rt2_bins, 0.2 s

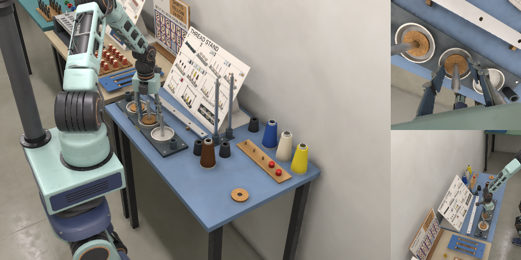R 382 384 51, 0 0 -100, 75 -67 0, 61. Base. Camera -187 -1024 1151, 38 69 -62, 87 -49 0

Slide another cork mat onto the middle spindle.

0 128 128 127 128 128 128 128 128 128 128
